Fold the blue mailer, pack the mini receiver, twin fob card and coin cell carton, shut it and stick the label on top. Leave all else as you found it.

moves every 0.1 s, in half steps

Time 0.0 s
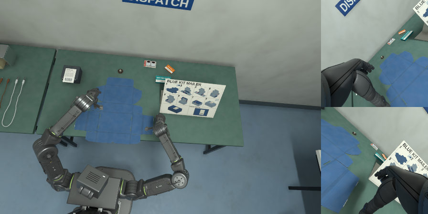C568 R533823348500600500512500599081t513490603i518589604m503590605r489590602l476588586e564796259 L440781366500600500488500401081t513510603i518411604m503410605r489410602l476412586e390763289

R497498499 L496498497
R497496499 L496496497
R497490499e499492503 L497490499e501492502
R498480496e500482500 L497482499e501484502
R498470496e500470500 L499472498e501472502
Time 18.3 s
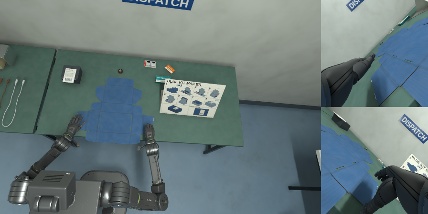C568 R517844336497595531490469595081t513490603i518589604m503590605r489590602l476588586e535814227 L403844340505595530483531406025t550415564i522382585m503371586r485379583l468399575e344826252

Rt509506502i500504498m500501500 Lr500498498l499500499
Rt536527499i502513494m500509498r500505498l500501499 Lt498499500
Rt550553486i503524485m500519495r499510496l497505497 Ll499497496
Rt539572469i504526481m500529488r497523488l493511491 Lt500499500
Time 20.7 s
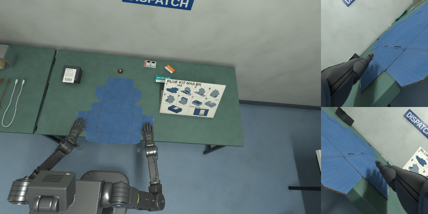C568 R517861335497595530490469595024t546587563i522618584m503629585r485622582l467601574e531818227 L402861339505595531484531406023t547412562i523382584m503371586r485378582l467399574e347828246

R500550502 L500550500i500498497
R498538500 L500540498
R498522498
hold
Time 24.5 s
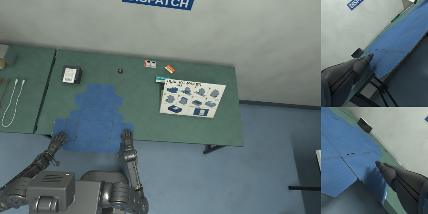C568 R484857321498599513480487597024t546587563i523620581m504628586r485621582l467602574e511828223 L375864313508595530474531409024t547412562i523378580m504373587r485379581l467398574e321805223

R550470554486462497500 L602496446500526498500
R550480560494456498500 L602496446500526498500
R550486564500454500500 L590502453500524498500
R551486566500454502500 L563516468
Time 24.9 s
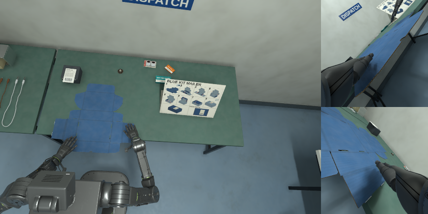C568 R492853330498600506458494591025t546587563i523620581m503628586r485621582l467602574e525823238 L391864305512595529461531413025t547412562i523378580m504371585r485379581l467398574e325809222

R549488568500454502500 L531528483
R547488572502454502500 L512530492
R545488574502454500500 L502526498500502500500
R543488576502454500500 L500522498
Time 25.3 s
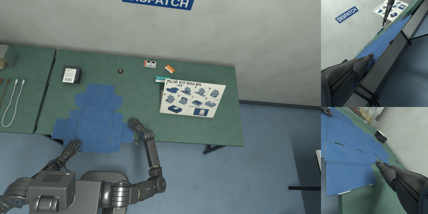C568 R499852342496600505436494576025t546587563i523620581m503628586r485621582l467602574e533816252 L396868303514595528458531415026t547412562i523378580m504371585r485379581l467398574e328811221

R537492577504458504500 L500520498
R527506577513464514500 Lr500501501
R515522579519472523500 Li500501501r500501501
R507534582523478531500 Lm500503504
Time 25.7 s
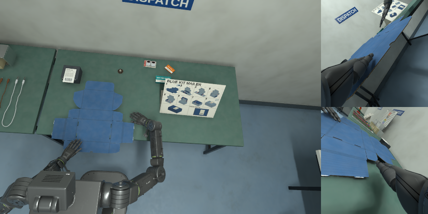C568 R504853355489599508421486560025t546587563i523620581m503628586r485621582l467602574e530813266 L396870303514595529458532415026t547412562i523378580m503369583r485377580l467398573e329812220

R501538582523480533500 Lm500504504r501501502
R499540580523482531500
R491538572523484529500 Li500501501m501504505
R470540553517490519500 Lr501502503
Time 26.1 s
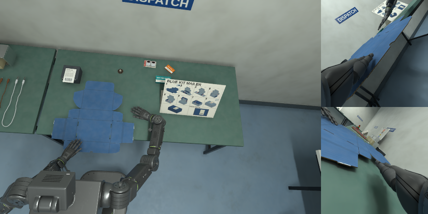C568 R504859368469593517420465548025t546587563i523620581m503628586r485621582l467602574e520810283 L396870303514595529458533415026t547412562i523379580m503369582r485377580l467398573e329812220

R447538534 Lm501504505r501503504
R431532519 Lm501505506r501503504
R423522515 Lm501505506l500498498
R418512513 Lm501506506l499498497
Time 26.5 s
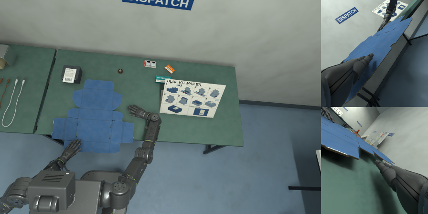C568 R494864373464591520421459545025t546587563i523620581m503628586r485621582l467602574e512808290 L396870303514595529458533415025t547412562i523379581m504370584r485378581l467398573e329812220

R416506513
R416502511 Lr500501502
R418500511 Lm501505506
R416498511 Lm500506506r500502502
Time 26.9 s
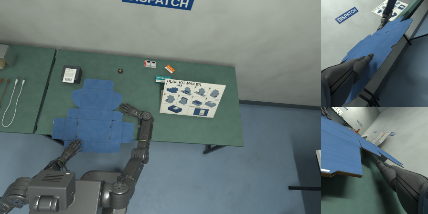C568 R483865375465591520421460545025t546587563i523620581m503628586r485621582l467602574e506811290 L396870303514595529458533415025t547412562i523379581m504371585r485378582l466398573e329812220

R424496513 L498502498
R444498508 L498496498
L498490498m500505505
L500484498m500505505
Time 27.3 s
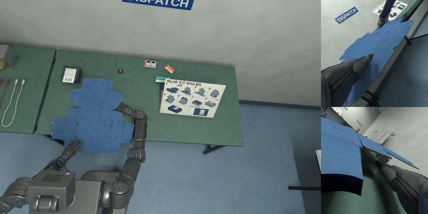C568 R471865378465591520421460545025t546587563i523620581m503628586r485621582l467602574e502812291 L396869303514595529458532415023t547412562i523379581m504374588r486381585l466398573e329812220

L500476498
Ri500500501 L500460498m499503504r500499498
L500444504498504500500m499501501r500497496
Ri499500500 L507434522496516504500m500495495
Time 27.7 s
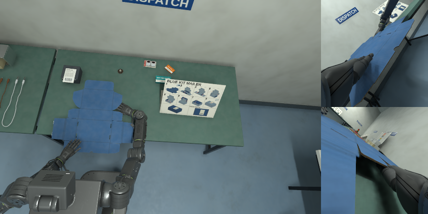C568 R471865378465591520421459545025t546587563i523621581m503628586r485621582l467602574e501812291 L396864303514595528458531415022t547412562i523379581m504377592r486382587l466397573e326810222

Ri500500499 L515432539492528508500m500494494l500499498
Ri500501498 L522436553490538512500l500498498
Ri500502498m500501499 L524442561488544512500
L529450567488546512500l500499498
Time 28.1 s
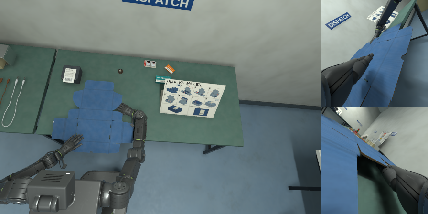C568 R470865378465591520421459545024t546587563i522619583m503629586r485621582l467602574e501812291 L399854310513597521441525423025t547412562i523379581m504371586r486381586l466397572e318805242

L533460571490546512500l500499498
Ri500502498 L539472575490544512500
L545480576490544512500l500499499
L547486578488546512500
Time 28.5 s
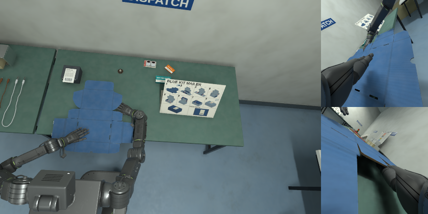C568 R471865378465591520421459545026t546587563i522621581m503629585r485621582l467602573e501812290 L404849322510599513423515439025t547412562i523379581m504371586r486381586l467397572e319802263

Rm501500500 L549490578488546512500
L549490578490546510500l499498498
L551492578490546510500
L551492576490544510500
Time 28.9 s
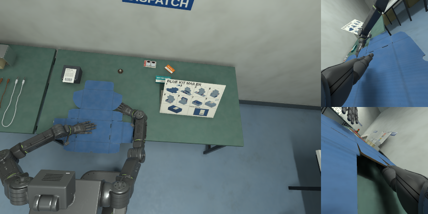C568 R471865378465591520421459545026t546587563i522621581m504629585r485621582l467602573e502812290 L411849333505600505410507457025t547412562i523379581m504371586r486381586l466396571e328802281

L547492570490542510500
L534492549494530508500
Rm499499500
hold
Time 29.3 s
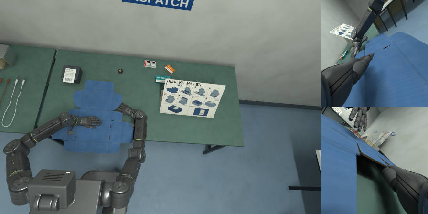C568 R471865378465591520421459545025t546587563i522621581m504629586r485621582l467602573e502812290 L418848344500600499403500478025t547412562i523379581m504371586r486381586l466396571e338800292

hold
Rl499500500
Rm500501499
Rl500500499
Rm500501499
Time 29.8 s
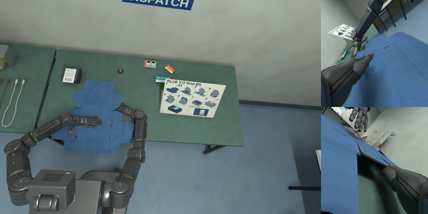C568 R471865378465591520421459545025t546587563i522621581m503629585r485621582l466602574e502812290 L418848344500600500402500478025t547412562i523379581m504371586r486381586l466396571e339800293

hold
R502496496l500500499
Rl499503497
hold
Rm500501500
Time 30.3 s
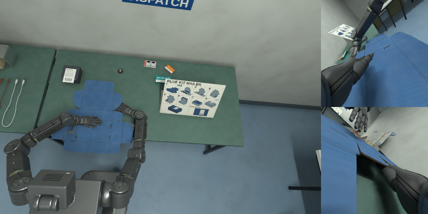C568 R471865378465591520421459545025t546587563i522621581m503629585r485621582l467602574e502812290 L418848344500600500402500478025t547412562i523379581m504371586r486381586l466396571e339800293

hold
Rm500499502l500500499 Lr499497496
Rm501500500 Lt504503501i499502502r499496495
Rm501500500 Lt517518511i498509510m500505505r500500499
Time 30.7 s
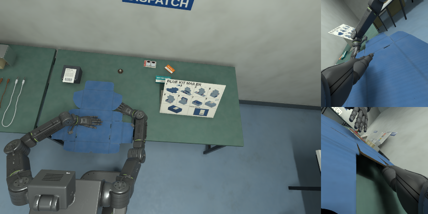C568 R471865378465591520421459545025t546587563i522621581m504629586r485621582l467602574e502812290 L418848344500600500402500478025t547413562i523380581m504371586r485381585l466396571e339800293

Rm501500500l500500499 Lt517543527i497520517m500519514r501507506l502502503
Rl500500499 Lt498566538i496527519m500530516r503519513l505506507
Rm499500500l500502497 Lt460577533i497520513m500530513r503524513l508512512
Rm499500500 Lt451561517i498511506m500521506r503520509l508513512
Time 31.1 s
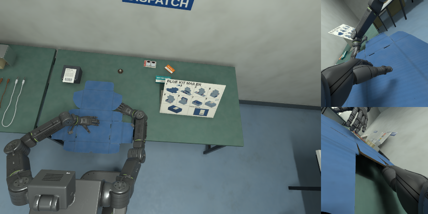C568 R471865378465591520421459545025t546587563i522621581m504629586r485621582l467600576e502812290 L418848344500600500402500478059t553474600i518405601m504399603r488399598l471402578e339800293

Lt465535504i499506503m500511503r501511504
Lt486516497l503505504
Lt493506498
L504506500500498500500t495503499l501502501
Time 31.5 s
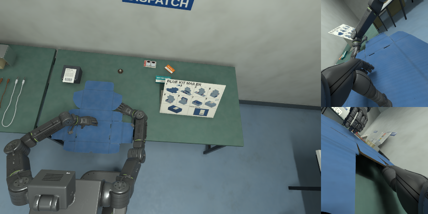C568 R471865378465591520421459545025t546587563i522621581m504629586r485621582l467601575e502812290 L418848344500600500402500478081t517510604i518410604m504410606r489409602l476412585e339800293

L508518502l501500500
L510528504500496500500
Rm500499500 L512534504500494500500l500499500
L510536502
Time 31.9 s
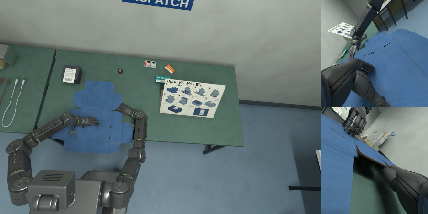C568 R471865378465591520421459545025t546587563i522621581m503628587r485621582l467601575e502812290 L419851345500600500403500476081t513511603i518411604m504411606r489409602l477412585e340802293

L508536500
Rm500500499 L502536500
Ri500499500m500501498 L500536498m500497499
R496488506498492496500 L500532498
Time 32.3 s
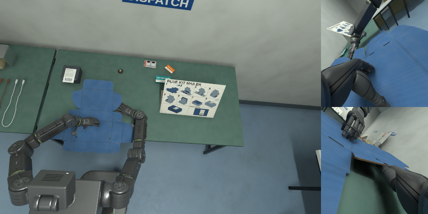C568 R471865377465591520420460545025t546587564i522621582m504627587r485621582l467601575e502812290 L420856345501600500403501475081t513511603i518411604m503412605r489409602l477412586e342804292

R493474518496484490500t501501498i500501498m500502498 L500524496m500497500
R489462528491476482500i500502497m500502498 Lm500496501
R487458534491474480500t501501497i500502497m500502498 Lm501496502
R489466524491480484500m500500501e453378590 Lt500498500
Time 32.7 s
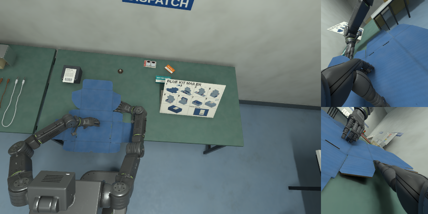C568 R470862381470594514413467537025t549586563i522618584m503629584r485621582l467601574e498802300 L420856345502600501403503475081t513512603i517411604m502412603r489409602l477412586e342804292

R493476514e464408561 Lt500498501
R496484504t497502499i501503496 Lm502495503
R498490500498498498500i501503495
Rt496502500i501504494 Lt500498501m503495503
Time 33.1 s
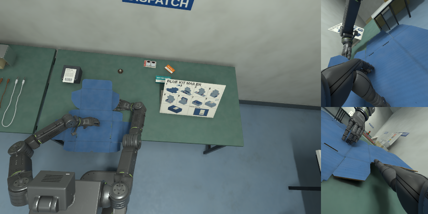C568 R469859382473596511410471534025t552586561i522617586m503629586r485621582l467601574e494791308 L420856346503600502403503474081t513511603i517411604m502412604r489409602l477412586e342805292

Rt493503500i501504493 Lm503494502
Rt492503501i501505492
Rt491503501i502505492 Lm504494500
R498496500t490503501i502505491e490480510 L500524494m504493500 B501499500
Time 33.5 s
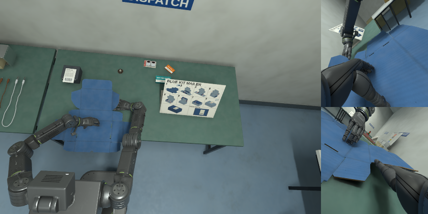C568 R469859382473596510410471533024t551586561i521617585m503629586r485621582l467602574e494791308 L420856346504600502403504474081t513510603i517411604m502412606r489409602l477412586e342805291

R496496498i502505490 L500524492t499499500 B501498501
Rt490503501i503505490 L500522492 B501497502
Rt490503502i502506491 L498522490
R498496500t490503501i503507490 Lm505496500
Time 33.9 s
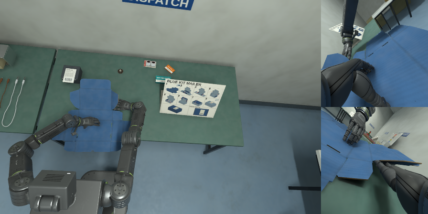C568 R470859382473596510410471533024t545588563i523620579m503629586r485621582l467602573e493787310 L420856346503600502404503473081t513511603i517411604m502409605r489409602l477412586e342805291

Ri501504496
Rl500500499
Rt495501500i501502498 Lm505499501
Rt494502499i501501499 Lm504500501
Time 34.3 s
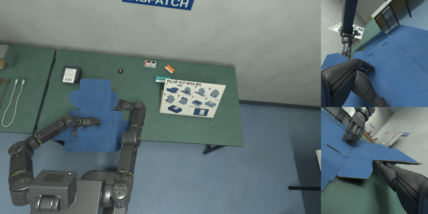C568 R470859382473596510410471533025t544588564i523622577m503629586r485621582l467601575e493787310 L420856346502600501404503474081t512511603i517411604m503407605r489409602l477412586e342804291

Rl499500500 Lt500498500m504501501
Rt496502499i502501499l499503497
Rt496502498i502501500 Lt501497501m504502502
Rt497502498 Lt501496501m504503502
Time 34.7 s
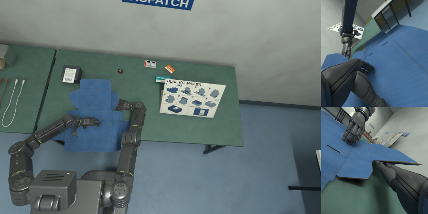C568 R470859382473596510410471533026t544587564i522623578m503629586r485621582l466602573e493787310 L420856346502600501404502474081t512511603i517411604m503406604r489409602l477412586e342804291

Ri502500501l500500499 Lt501495501m504504502
Ri502499501 Lm504505502
Lt501494501m504506502
Rt498502497i501499501l501500500
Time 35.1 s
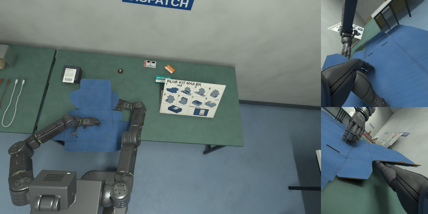C568 R470859382473596510410471533025t544587564i523622579m503629586r485621582l467601575e493787310 L420856346502600501404502474081t512510603i517411604m503406604r489409602l477412586e342804291

R500498498l500502497 L500500500500500500500t501495501m504508503
Lt501496501m504509503
Rt499502497i500500501 Lm504510503
Rt500502497
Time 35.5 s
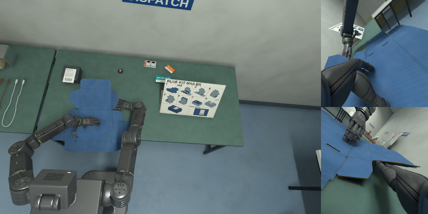C568 R470860383473596510410471533025t544588563i524622580m503629586r485621582l467601575e493787310 L420856346502600502404503473081t513508603i517411604m506409606r489409602l477412586e342804291

Ri499499501 Lm501508501
Rt501501498 Lm501506501
Rt502500498l499502497
Lt500501499m500503500
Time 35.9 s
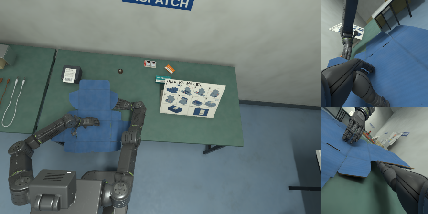C568 R470859383473596510410471533023t544589561i523620582m503629586r485621582l467601574e493787310 L420856346503600502404503474081t514507604i518411604m507414606r489409602l477412586e342804291

Rt502500500i500501499 Lm500502500
Rt501499501 L498508496t499500500m500501500
Rt501499502 L498518496t499502500m499501500
R494496496500498500500t501499501 L498524496t499502500m499500500
